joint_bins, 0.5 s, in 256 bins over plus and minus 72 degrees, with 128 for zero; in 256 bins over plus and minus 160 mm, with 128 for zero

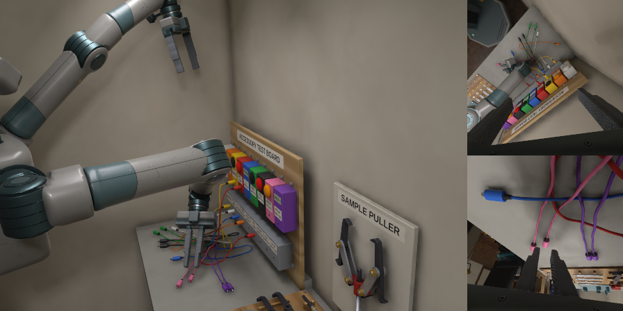R joints 93 9 -124 82 -62 98 23, 498 -145 908, -53 -47 -71, 67 -74 0, 22. L joints 138 -16 135 28 57 111 126, 698 89 1486, 13 -19 -97, 82 57 0, 128. Torso joints 753. Base. Camera -49 -1100 1572, 59 76 -28, 78 -62 -6

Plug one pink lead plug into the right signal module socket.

126 128 127 128 126 126 129 43 128 128 128 128 128 128 128 255 128 128 128 128
